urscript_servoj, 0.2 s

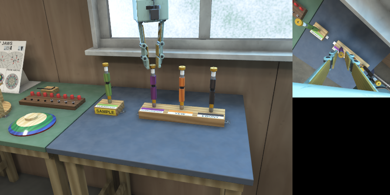R joints 16 38 93 0 49 44, 819 -221 236, 0 0 -100, -86 -50 0, 34. Torso joints 156. Base. Camera 562 721 515, 27 -87 -41, -96 -28 -5
servoj([0.2721, 0.6623, 1.6217, -0.0010, 0.8589, 0.7730])
rq_move(206)
set_torso([0.156])
set_base([0.000, 0.000, 0.0000])

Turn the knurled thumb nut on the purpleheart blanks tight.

servoj([0.2719, 0.6617, 1.6217, -0.0016, 0.8591, 0.4237])
